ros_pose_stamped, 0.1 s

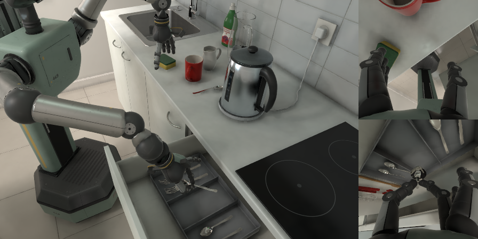R 808 -297 812, 48 23 -84, -21 97 15, 1, tips 0 -11 145, 23 84 142, 0 8 146, -23 84 142. L 543 157 1000, 0 0 -100, 0 -100 0, 126, tips 0 76 145, 23 -74 147, 0 -74 147, -23 -74 147. Camera 922 -796 1540, -23 72 -66, 95 31 1
right_pose: {position: {x: 0.8077, y: -0.2968, z: 0.8116}, orientation: {x: -0.083, y: 0.957, z: 0.099, w: 0.261}}
right_gripper: {position: 0.0009}
right_thumb: {thumb_x: 0.0000, thumb_y: -0.0109, thumb_z: 0.1447}
right_index: {index_x: 0.0230, index_y: 0.0841, index_z: 0.1418}
right_middle: {middle_x: 0.0000, middle_y: 0.0077, middle_z: 0.1464}
right_ring: {ring_x: -0.0230, ring_y: 0.0843, ring_z: 0.1424}
left_pose: {position: {x: 0.5435, y: 0.1574, z: 0.9999}, orientation: {x: -1.000, y: -0.001, z: 0.001, w: 0.001}}
left_gripper: {position: 0.1261}
left_thumb: {thumb_x: 0.0000, thumb_y: 0.0757, thumb_z: 0.1449}
left_index: {index_x: 0.0230, index_y: -0.0740, index_z: 0.1466}
left_middle: {middle_x: 0.0000, middle_y: -0.0740, middle_z: 0.1466}
left_ring: {ring_x: -0.0230, ring_y: -0.0740, ring_z: 0.1466}

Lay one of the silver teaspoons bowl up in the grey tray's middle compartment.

right_pose: {position: {x: 0.8226, y: -0.2839, z: 0.7649}, orientation: {x: -0.090, y: 0.954, z: 0.114, w: 0.262}}
right_gripper: {position: 0.0000}
right_thumb: {thumb_x: 0.0000, thumb_y: -0.0064, thumb_z: 0.1427}
right_index: {index_x: 0.0230, index_y: 0.0860, index_z: 0.1409}
right_middle: {middle_x: 0.0000, middle_y: 0.0012, middle_z: 0.1434}
right_ring: {ring_x: -0.0230, ring_y: 0.0864, ring_z: 0.1411}
left_pose: {position: {x: 0.5434, y: 0.1576, z: 0.9998}, orientation: {x: -1.000, y: -0.001, z: 0.001, w: 0.000}}
